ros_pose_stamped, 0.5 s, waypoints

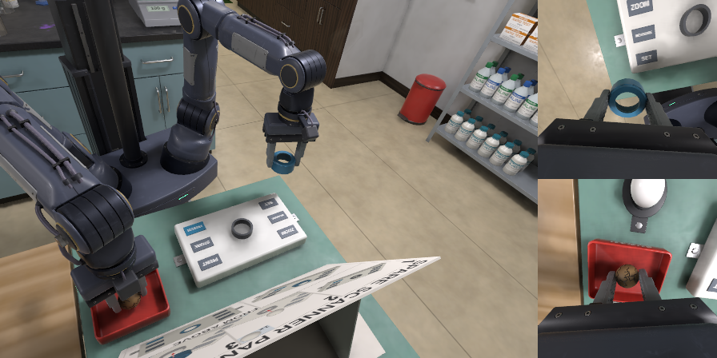R 505 -229 34, 0 0 -100, 0 100 0, 36. L 459 182 119, 0 0 -100, -50 -86 0, 56. Base. Camera 812 -262 597, -47 54 -69, 66 74 12
right_pose: {position: {x: 0.5052, y: -0.2293, z: 0.0341}, orientation: {x: 0.000, y: -1.000, z: 0.001, w: 0.001}}
right_gripper: {position: 0.0365}
left_pose: {position: {x: 0.4588, y: 0.1816, z: 0.1194}, orientation: {x: 0.965, y: -0.260, z: -0.002, w: 0.002}}
left_gripper: {position: 0.0560}
base: {forward: 0.0000, left: 0.0000, turn_left: 0.000}

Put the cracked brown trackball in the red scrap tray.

right_pose: {position: {x: 0.5055, y: -0.2288, z: 0.0313}, orientation: {x: 0.000, y: -1.000, z: 0.001, w: 0.000}}
right_gripper: {position: 0.0525}
left_pose: {position: {x: 0.4587, y: 0.1816, z: 0.1195}, orientation: {x: 0.966, y: -0.260, z: -0.002, w: 0.002}}
left_gripper: {position: 0.0460}
